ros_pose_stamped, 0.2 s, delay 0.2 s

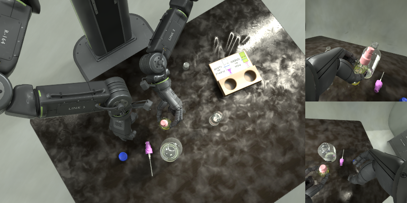R 466 -174 211, -8 39 -92, 61 -71 -35, 34, tips 12 16 104, 20 62 105, 5 62 105, -9 34 55, -18 33 50. L 498 -72 107, 49 -59 -64, -81 -59 -8, 29, tips 13 -15 104, 19 -57 105, 4 -56 105, -9 -36 47, -18 -35 43. Base. Camera 662 -230 1287, -20 13 -97, 54 84 0
right_pose: {position: {x: 0.4657, y: -0.1741, z: 0.2106}, orientation: {x: -0.923, y: -0.327, z: -0.026, w: 0.200}}
right_gripper: {position: 0.0342}
right_thumb: {thumb_x: 0.0121, thumb_y: 0.0156, thumb_z: 0.1043}
right_index: {index_x: 0.0200, index_y: 0.0624, index_z: 0.1052}
right_middle: {middle_x: 0.0054, middle_y: 0.0624, middle_z: 0.1051}
right_ring: {ring_x: -0.0086, ring_y: 0.0340, ring_z: 0.0553}
right_little: {little_x: -0.0179, little_y: 0.0332, little_z: 0.0498}
left_pose: {position: {x: 0.4982, y: -0.0717, z: 0.1071}, orientation: {x: 0.800, y: -0.425, z: 0.392, w: 0.159}}
left_gripper: {position: 0.0289}
left_thumb: {thumb_x: 0.0125, thumb_y: -0.0149, thumb_z: 0.1045}
left_index: {index_x: 0.0186, index_y: -0.0570, index_z: 0.1052}
left_middle: {middle_x: 0.0043, middle_y: -0.0558, middle_z: 0.1053}
left_ring: {ring_x: -0.0086, ring_y: -0.0362, ring_z: 0.0467}
left_little: {little_x: -0.0182, little_y: -0.0348, little_z: 0.0428}
base: {forward: 0.0000, left: 0.0000, turn_left: 0.000}

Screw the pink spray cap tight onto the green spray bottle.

right_pose: {position: {x: 0.4736, y: -0.1837, z: 0.1985}, orientation: {x: -0.864, y: -0.481, z: -0.037, w: 0.146}}
right_gripper: {position: 0.0344}
right_thumb: {thumb_x: 0.0123, thumb_y: 0.0155, thumb_z: 0.1043}
right_index: {index_x: 0.0200, index_y: 0.0624, index_z: 0.1053}
right_middle: {middle_x: 0.0054, middle_y: 0.0622, middle_z: 0.1055}
right_ring: {ring_x: -0.0086, ring_y: 0.0340, ring_z: 0.0548}
right_little: {little_x: -0.0184, little_y: 0.0333, little_z: 0.0491}
left_pose: {position: {x: 0.5404, y: -0.0240, z: 0.0729}, orientation: {x: 0.771, y: -0.380, z: 0.440, w: 0.261}}
left_gripper: {position: 0.0140}
left_thumb: {thumb_x: 0.0136, thumb_y: -0.0479, thumb_z: 0.0935}
left_index: {index_x: 0.0173, index_y: -0.0408, index_z: 0.0995}
left_middle: {middle_x: 0.0043, middle_y: -0.0417, middle_z: 0.0993}
left_ring: {ring_x: -0.0089, ring_y: -0.0356, ring_z: 0.0471}
left_little: {little_x: -0.0179, little_y: -0.0348, little_z: 0.0429}
base: {forward: -0.0001, left: -0.0002, turn_left: 0.000}
